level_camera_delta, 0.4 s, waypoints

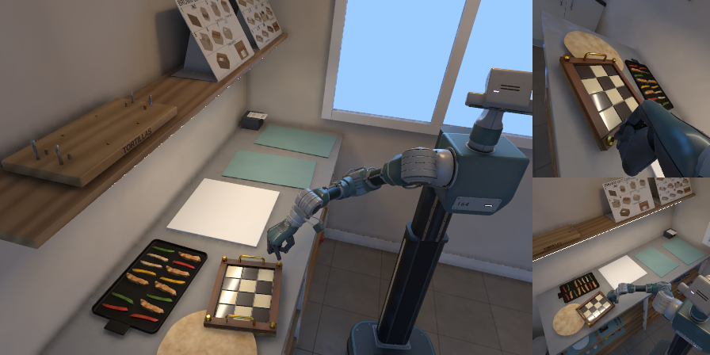R 77 927 957, 0 100 -1, -92 0 -40, 0, tips 21 44 80, 18 48 125, 6 44 74, -10 40 66, -23 39 60. Base. Camera 1009, 2 53 84, 100 -3 0

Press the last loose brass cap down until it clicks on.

R500505500500500500500t500500500i500501500m500500501r500500500l500500500 B500500500
